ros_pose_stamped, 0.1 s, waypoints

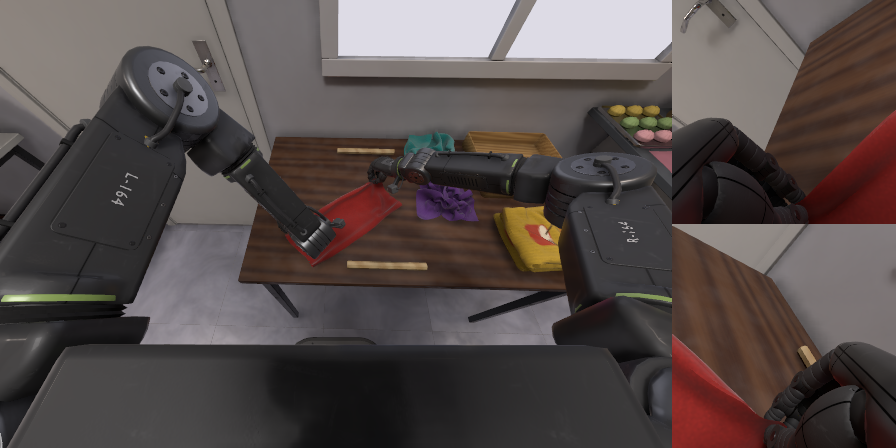R 631 -124 813, 16 13 -98, 77 61 21, 0, tips 13 37 103, 18 47 105, 4 45 104, -11 42 102, -23 43 92. L 455 111 814, 18 13 -98, -79 -57 -22, 0, tips 14 -33 104, 18 -44 106, 3 -45 105, -11 -39 102, -23 -40 92. Base. Head 0 58. Camera 123 -1 1361, 53 0 -85, 0 -100 0
right_pose: {position: {x: 0.6310, y: -0.1239, z: 0.8134}, orientation: {x: 0.434, y: 0.895, z: 0.095, w: 0.045}}
right_gripper: {position: 0.0000}
right_thumb: {thumb_x: 0.0131, thumb_y: 0.0368, thumb_z: 0.1026}
right_index: {index_x: 0.0181, index_y: 0.0472, index_z: 0.1052}
right_middle: {middle_x: 0.0039, middle_y: 0.0451, middle_z: 0.1043}
right_ring: {ring_x: -0.0105, ring_y: 0.0416, ring_z: 0.1020}
right_little: {little_x: -0.0226, little_y: 0.0431, little_z: 0.0919}
left_pose: {position: {x: 0.4551, y: 0.1112, z: 0.8140}, orientation: {x: -0.884, y: 0.454, z: -0.050, w: 0.096}}
left_gripper: {position: 0.0000}
left_thumb: {thumb_x: 0.0136, thumb_y: -0.0333, thumb_z: 0.1038}
left_index: {index_x: 0.0179, index_y: -0.0443, index_z: 0.1059}
left_middle: {middle_x: 0.0030, middle_y: -0.0448, middle_z: 0.1053}
left_ring: {ring_x: -0.0106, ring_y: -0.0385, ring_z: 0.1021}
left_little: {little_x: -0.0234, little_y: -0.0404, little_z: 0.0921}
base: {forward: 0.0000, left: 0.0000, turn_left: 0.000}
head: {pan: 0.002, tilt: 1.011}

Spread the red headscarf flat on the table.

right_pose: {position: {x: 0.6252, y: -0.1281, z: 0.7974}, orientation: {x: 0.434, y: 0.895, z: 0.091, w: 0.048}}
right_thumb: {thumb_x: 0.0141, thumb_y: 0.0456, thumb_z: 0.0990}
right_index: {index_x: 0.0173, index_y: 0.0397, index_z: 0.1024}
right_middle: {middle_x: 0.0039, middle_y: 0.0446, middle_z: 0.1032}
right_ring: {ring_x: -0.0105, ring_y: 0.0429, ring_z: 0.1020}
right_little: {little_x: -0.0228, little_y: 0.0445, little_z: 0.0919}
left_pose: {position: {x: 0.4501, y: 0.1068, z: 0.7980}, orientation: {x: -0.884, y: 0.454, z: -0.050, w: 0.096}}
left_thumb: {thumb_x: 0.0146, thumb_y: -0.0458, thumb_z: 0.0990}
left_index: {index_x: 0.0168, index_y: -0.0348, index_z: 0.1022}
left_middle: {middle_x: 0.0034, middle_y: -0.0406, middle_z: 0.1033}
left_ring: {ring_x: -0.0105, ring_y: -0.0384, ring_z: 0.1021}
base: {forward: 0.0001, left: 0.0001, turn_left: 0.000}
head: {pan: 0.003, tilt: 1.010}
